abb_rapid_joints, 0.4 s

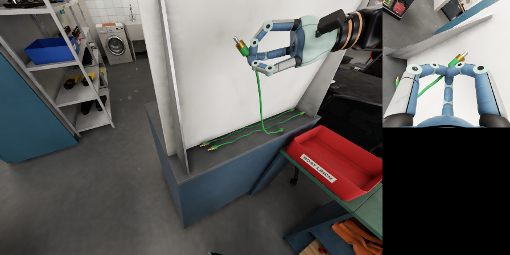R joints 10 2 79 72 96 -35, 437 167 434, 4 94 -34, 87 13 48, 1, tips 0 -6 133, 7 4 128, -5 10 134. Torso joints 149. Base. Head 12 44. Camera 64 227 543, 71 15 -69, 21 -98 0
MoveAbsJ [10.3,1.7,78.7,72.0,96.5,-35.0], vmax, fine, tool0;
g_MoveTo 0.5;
Set_thumb [0.0,-6.0,133.5];
Set_index [6.8,4.3,128.1];
Set_middle [-4.9,9.5,134.2];
Set_torso [149.0];
Set_base [0.0,0.0,0.0];
Set_head [11.8,43.9];

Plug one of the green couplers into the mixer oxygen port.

MoveAbsJ [14.7,-2.4,80.1,81.3,93.9,-30.4], vmax, fine, tool0;
g_MoveTo 1.7;
Set_thumb [0.0,9.0,121.5];
Set_index [-3.2,-1.7,120.1];
Set_middle [12.1,-7.5,115.2];
